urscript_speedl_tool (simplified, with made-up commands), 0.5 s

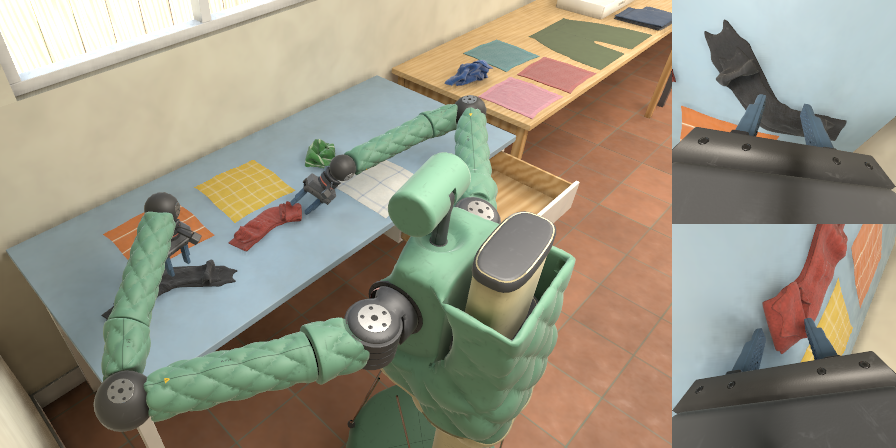R -133 1195 1457, -70 71 -10, -70 -71 -10, 55. L -456 1099 1080, 0 100 0, -57 0 -82, 50. Base. Camera 2031, -1 66 75, 100 1 0

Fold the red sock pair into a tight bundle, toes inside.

right: speedl(in_tool([-0.001, 0.006, 0.005, 0.00, 0.00, 0.00]), a=5)
right: rq_move(127)
left: speedl(in_tool([0.001, 0.000, -0.001, 0.00, 0.00, 0.00]), a=5)
left: rq_move(140)
set_base([0.000, 0.000, 0.000])
